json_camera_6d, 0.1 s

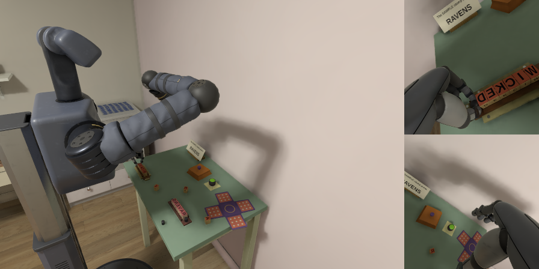R -121 -67 987, -2 90 44, 84 -22 49, 96, tips 15 -12 123, 21 106 124, 4 106 125, -13 107 122, -28 104 102. L -397 181 1355, 6 94 33, -84 23 -49, 2, tips 15 -34 124, 16 -58 125, 7 -45 63, -10 -43 56, -22 -42 51. Base. Camera 795, 2 -90 -44
{"right": {"position": [-0.121, -0.067, 0.987], "rotation": [-0.538, -0.381, 0.752, 0.843, -0.225, 0.489], "gripper": 0.096, "thumb": [0.015, -0.012, 0.123], "index": [0.021, 0.106, 0.124], "middle": [0.004, 0.106, 0.125], "ring": [-0.013, 0.107, 0.122], "little": [-0.028, 0.104, 0.102]}, "left": {"position": [-0.397, 0.181, 1.355], "rotation": [0.536, 0.251, -0.806, -0.842, 0.228, -0.489], "gripper": 0.002, "thumb": [0.015, -0.034, 0.124], "index": [0.016, -0.058, 0.125], "middle": [0.007, -0.045, 0.063], "ring": [-0.010, -0.043, 0.056], "little": [-0.022, -0.042, 0.051]}, "base": [0.000, 0.000, 0.000]}

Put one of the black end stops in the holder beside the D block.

{"right": {"position": [-0.121, -0.067, 0.987], "rotation": [-0.538, -0.381, 0.752, 0.843, -0.225, 0.489], "gripper": 0.096, "thumb": [0.015, -0.012, 0.123], "index": [0.021, 0.106, 0.124], "middle": [0.004, 0.106, 0.125], "ring": [-0.013, 0.107, 0.122], "little": [-0.028, 0.104, 0.102]}, "left": {"position": [-0.398, 0.182, 1.355], "rotation": [0.536, 0.251, -0.806, -0.842, 0.227, -0.489], "gripper": 0.000, "thumb": [0.017, -0.050, 0.119], "index": [0.018, -0.043, 0.120], "middle": [0.007, -0.045, 0.063], "ring": [-0.010, -0.043, 0.056], "little": [-0.022, -0.042, 0.051]}, "base": [0.000, 0.000, 0.000]}
